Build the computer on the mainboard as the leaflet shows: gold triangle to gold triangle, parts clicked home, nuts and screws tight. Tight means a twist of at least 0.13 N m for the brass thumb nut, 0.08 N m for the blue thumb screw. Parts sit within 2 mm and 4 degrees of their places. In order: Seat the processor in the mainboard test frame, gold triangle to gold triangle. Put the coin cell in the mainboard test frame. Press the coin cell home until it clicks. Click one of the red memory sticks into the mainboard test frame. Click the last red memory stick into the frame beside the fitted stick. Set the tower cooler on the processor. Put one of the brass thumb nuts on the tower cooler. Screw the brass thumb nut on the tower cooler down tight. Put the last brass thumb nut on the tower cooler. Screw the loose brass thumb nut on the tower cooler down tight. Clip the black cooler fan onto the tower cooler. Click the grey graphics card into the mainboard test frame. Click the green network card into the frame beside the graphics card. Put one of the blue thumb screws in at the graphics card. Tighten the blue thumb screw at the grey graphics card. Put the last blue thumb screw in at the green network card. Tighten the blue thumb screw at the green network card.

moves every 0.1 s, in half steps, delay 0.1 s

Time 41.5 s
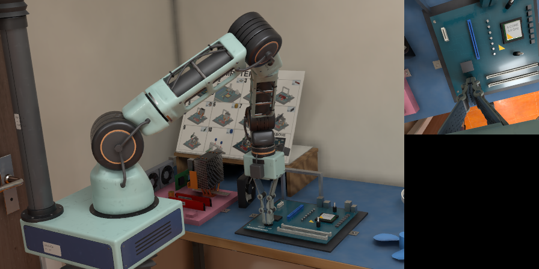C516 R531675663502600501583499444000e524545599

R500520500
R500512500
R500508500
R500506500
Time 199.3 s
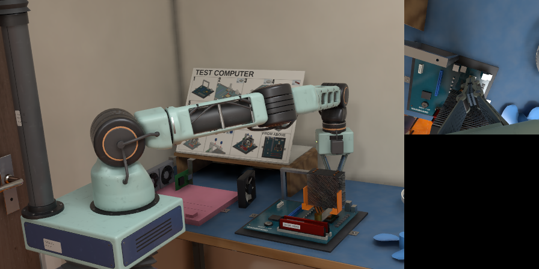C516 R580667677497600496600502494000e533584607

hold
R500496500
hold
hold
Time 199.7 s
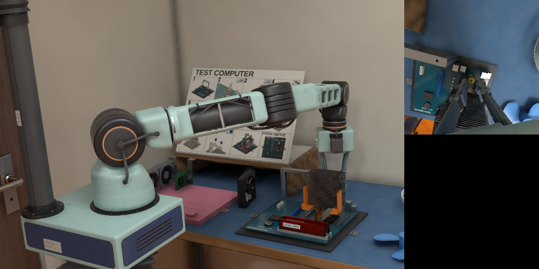C516 R580666677497600497600502494025e533583607

hold
hold
R501504498502500496500
R499506497504500495500
R499508497
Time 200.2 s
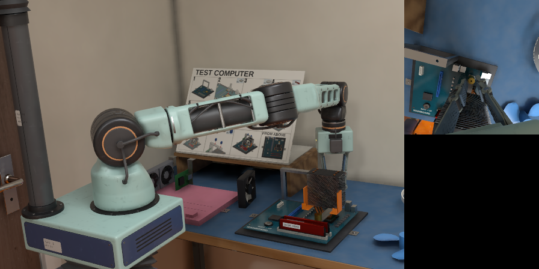C516 R579667677499600498600501494025e534583604

R500510500503500499500
R500510500
hold
R500502500
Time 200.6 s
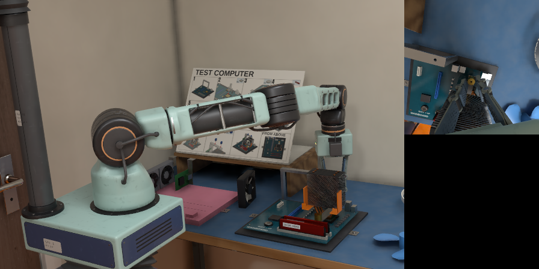C516 R579668677500600499600500494025e534583603

hold
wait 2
R500500500500500500484
hold
hold
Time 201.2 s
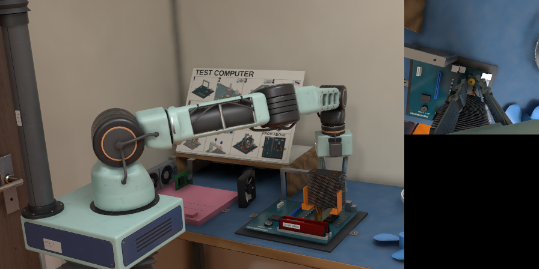C516 R579668677500600499600500494023e534583603

hold
hold
hold
hold
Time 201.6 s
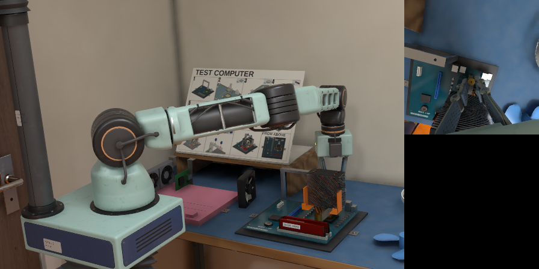C516 R579668677500600499600500494018e534583603

hold
R500500500500510500500
R500500500500524500500
R500500500500542500500
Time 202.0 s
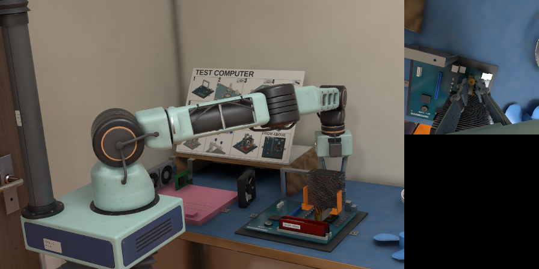C516 R579668677500600499599500489018e534583603

R500500500500560500500
R500500500500562500500
R500500500500552500500
R500498500498534499500
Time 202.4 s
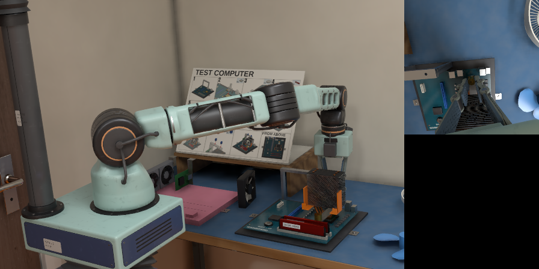C516 R579669677499600500587500451018e534582603

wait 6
R503496499
hold
hold
R502496501501518498500
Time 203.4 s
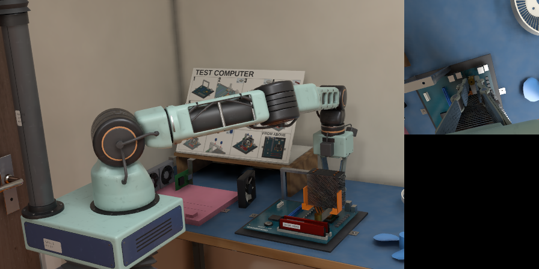C516 R579669677499600499582500442018e534582604

R502496501501530498500
R503496499500524500500
hold
hold
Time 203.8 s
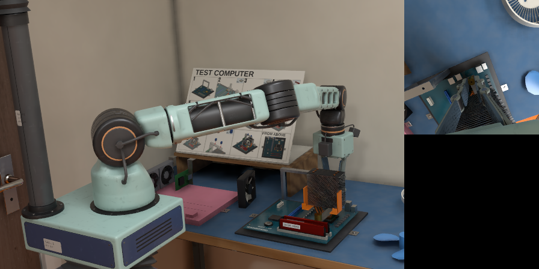C516 R579669677499600499573500432018e534582604

R501496498501518498500
R501496498501530498510
R501496498500524500506
hold
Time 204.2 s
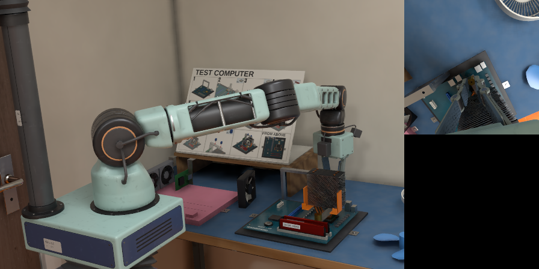C516 R579668677500600500564500423022e534581603

R499502502
R499502502
R500496500
R498490499e502502496
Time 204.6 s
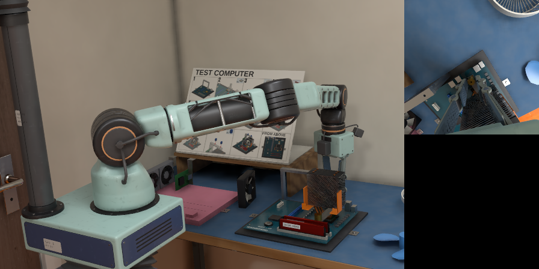C516 R579668677500600499562500421024e534581604

R500484500
R500484500
R500488500
hold
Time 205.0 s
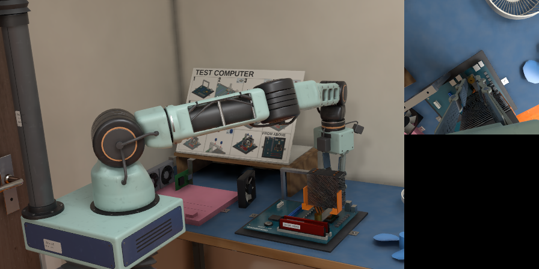C516 R580665677500600499562500421024e534580603

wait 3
R499502502
hold
R500502500
hold
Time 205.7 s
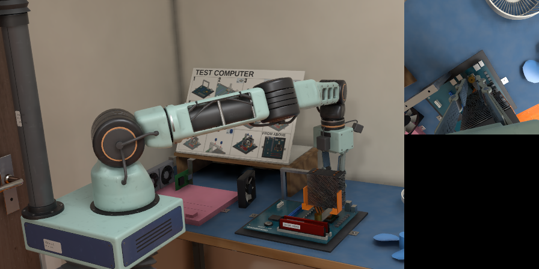C516 R579665677500600499562500421024e534580603

hold
hold
R500488500
R500476500
R500468500
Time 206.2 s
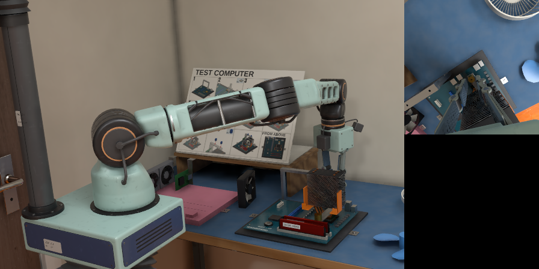C516 R579662677500600499562500421024e534579603

R497464501500496500500
R494452504501488503500
R489444508504480506540
R483448512506468510540
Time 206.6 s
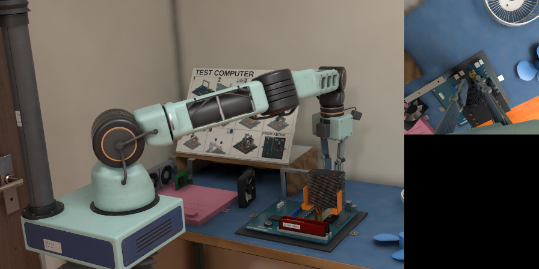C516 R578652677498600501568502427027e534574603

R476456517509458513540
R464464524513448515540
R450468533516438517540
R443476539519436516536
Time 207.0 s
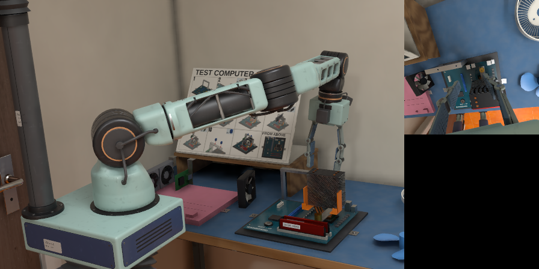C516 R570644683485599507590516459079e533574604

R436484544522434515500
R431494546525436512500
R426498551530436512500
R429504550530438510500
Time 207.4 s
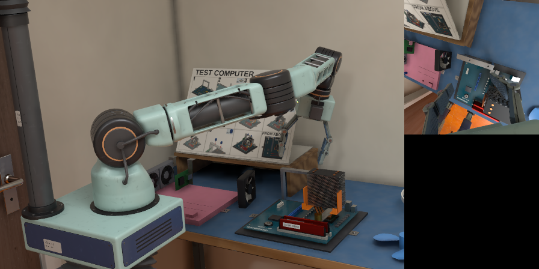C516 R555642693470594514595528510101e533578607

R429510550532440511500
R430514548535440510500
R433516545537442507500
R443518539538446505500
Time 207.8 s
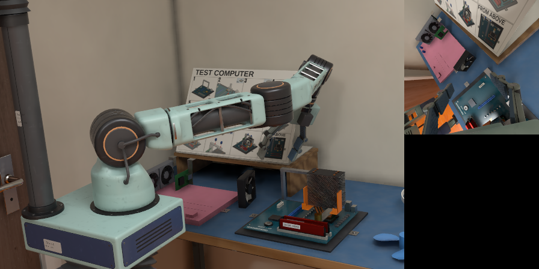C516 R540644704456588520577525558101e532585610

R453520533537452507500
R463520526533460505500
R470518521528466502500
R476518517524472501500
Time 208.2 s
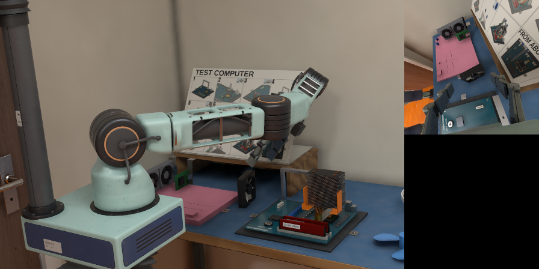C516 R531648710446580525553509584101e531593613

R480520514520478501500
R483522512513486502500
R487520509508494502500
R491512505
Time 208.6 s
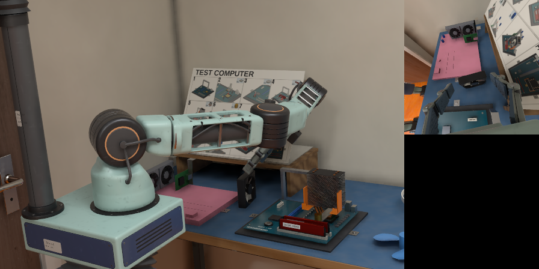C516 R527653712442577527543500590101e530598614

Re500512500
hold
hold
hold
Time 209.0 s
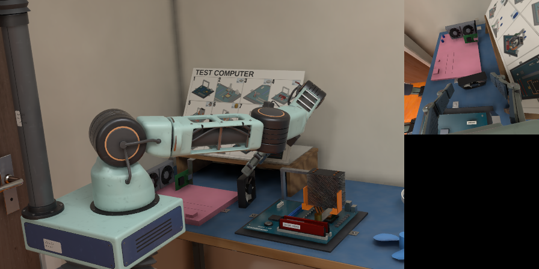C516 R527653712442576528543500590101e530600614

R496512503500498500500
R494526504
R491534505
R493532505
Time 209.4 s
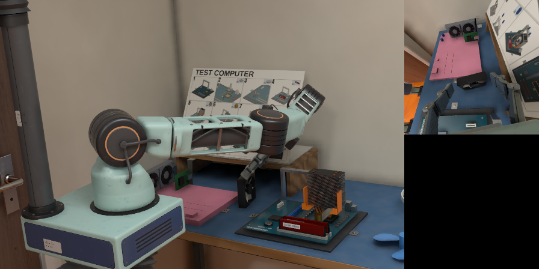C516 R525658713441576527542500591101e529602615

R493528505
R495524502
R496518500
R496514503
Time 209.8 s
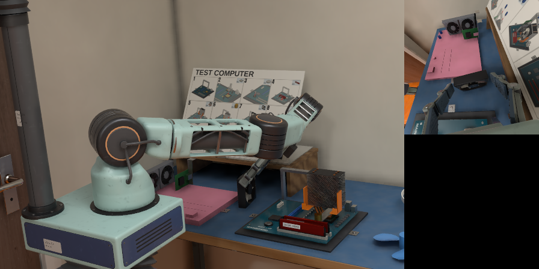C516 R524663714442576527542500591101e528605615

R496510503
hold
hold
R501498498501500498483
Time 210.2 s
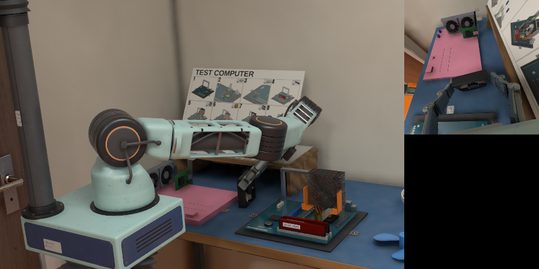C516 R524665714442577527542500591101e528605615

hold
hold
hold
hold
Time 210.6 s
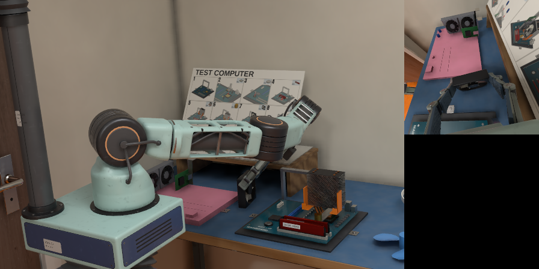C516 R524664714442577527542499591091e528605615

R500500500500500500491
hold
hold
R500486500
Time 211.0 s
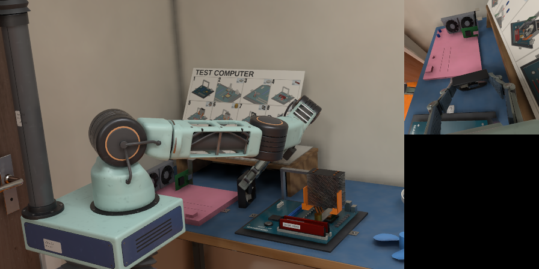C516 R524664714442577527542499591090e528605615

R499470497500504500500
R500450487500514500500
R501442471499524502500
R501444453499538502500
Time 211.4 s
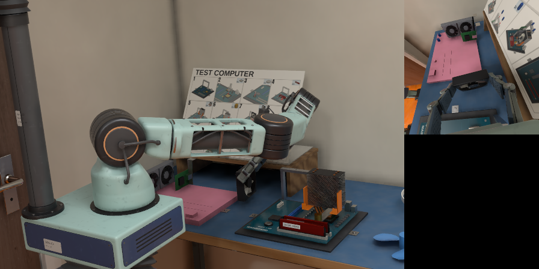C516 R524655711446577533551500586090e533601605

R500452437501550503500
R505454418502560501500
R509458404501566503500
R516464394501568503500e485462330
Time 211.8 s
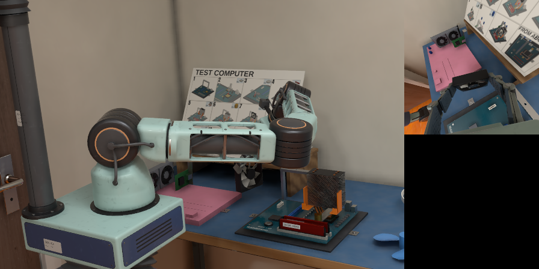C516 R525645694466577554584499555090e538596569

R521470388499570502500e469454345
R530472390498572504500
R538478396498570504500
R547482409499568502500e452444407
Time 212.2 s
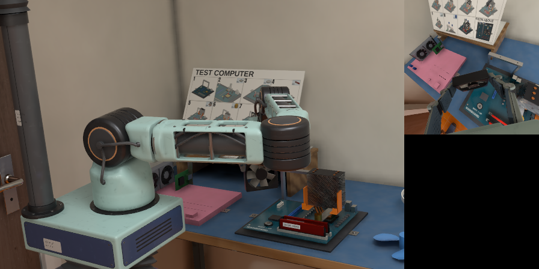C516 R532639670499577564600499503090e529583537

R551482423499566502500e460460436
R551486441499560502500e475472465
R552488454499554502500e486480482
R553490464500544500500e493488492
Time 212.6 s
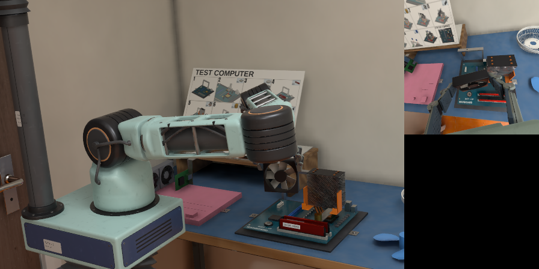C516 R543636656527577559591500458090e522577527

R559490471500532500500e496492498
R573492482500520500500e500494500
R580494495e505498509
R564496505e508498515
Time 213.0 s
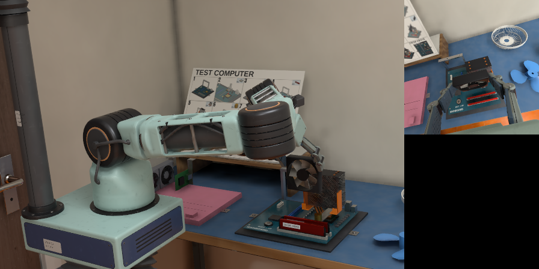C516 R558634652535577553583500444090e522576528

R542496510e510502516
R521498508e507502512
Re503504504
hold
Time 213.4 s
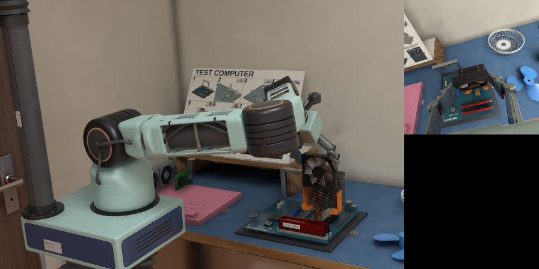C516 R564634653536577553583500444090e524576530

R498498499
hold
hold
R501504503
R502508505501500498500
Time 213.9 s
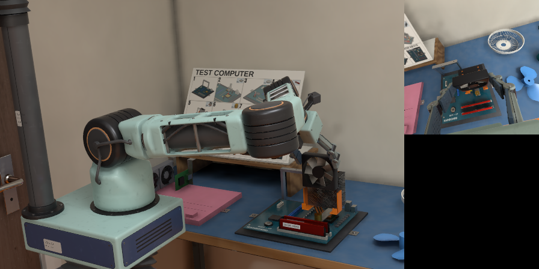C516 R564634653536577554583500444090e524576530

R502510505
R500510504
R501510503
R502510501
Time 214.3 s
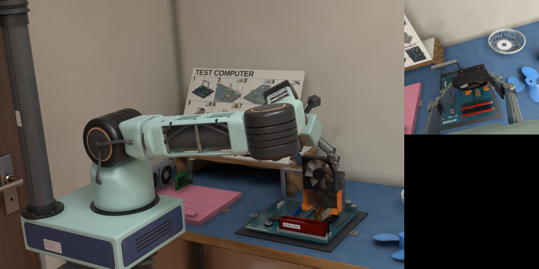C516 R564636654536576554583500444090e524578530

R500506500
hold
hold
R502508501
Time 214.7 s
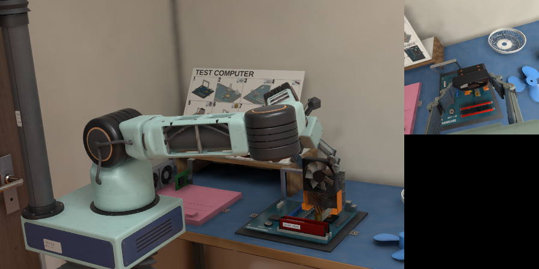C516 R564637654536576554583499444090e524578530

R501514503
R501520503
R501522503
R503526504e503520504
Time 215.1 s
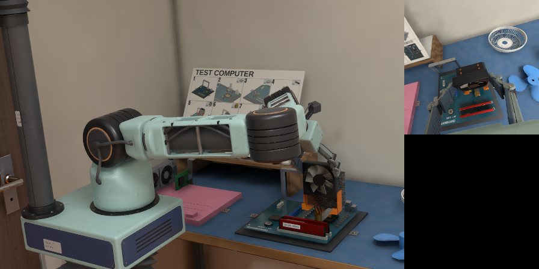C516 R564641655536576554583499444090e525580531

R501526503e503522504
R501524503e503518504
R501520503e502514501
R502518501e501512503
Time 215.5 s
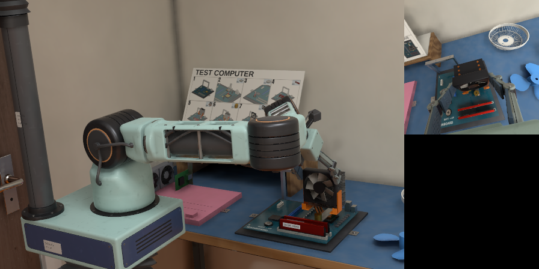C516 R564646655536576554583499444090e525584531

R502516501e504512500
R500514500e504512500
R500512500
R500510500
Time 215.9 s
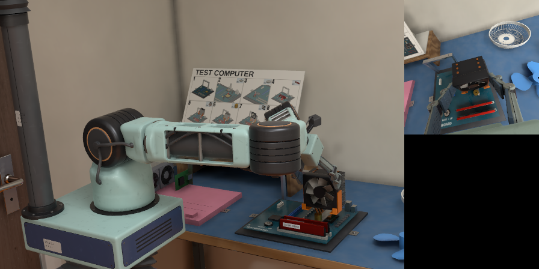C516 R564649655536576554583499444090e525586531

R500504500
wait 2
R500510500
R500516500
R500520500
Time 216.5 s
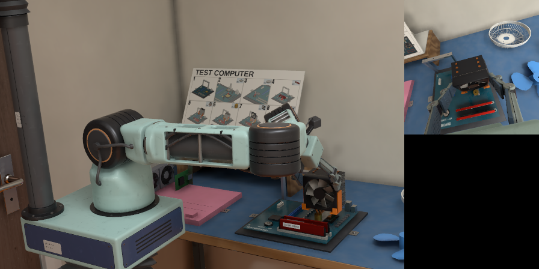C516 R564650654537576554583499444090e525586531

R500526500
R500530500
R500532500
R500532500
